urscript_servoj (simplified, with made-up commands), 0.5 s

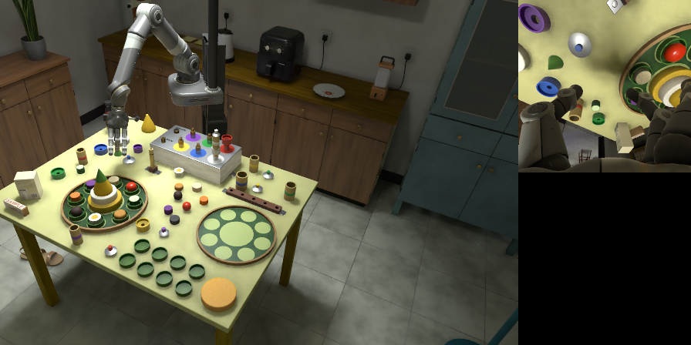R joints -39 33 9 107 -26 37 -41, 472 400 1013, 16 7 -98, -3 100 7, 77, tips 0 -51 176, 30 124 157, 0 49 178, -30 125 157. Torso joints 870. Base. Camera 342 2164 2133, -27 -75 -60, -96 28 8
servoj([-0.6817, 0.5809, 0.1519, 1.8606, -0.4575, 0.6488, -0.7197])
rq_move(125)
set_thumb([0.000, -0.051, 0.176])
set_index([0.030, 0.124, 0.157])
set_middle([0.000, 0.049, 0.178])
set_ring([-0.030, 0.125, 0.157])
set_torso([0.870])
set_base([0.000, 0.000, 0.0000])

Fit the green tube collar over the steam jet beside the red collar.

servoj([-0.5994, 0.7774, 0.1221, 1.5848, -0.5002, 0.6777, -0.8232])
rq_move(124)
set_thumb([0.000, -0.052, 0.176])
set_base([0.000, 0.000, -0.0001])
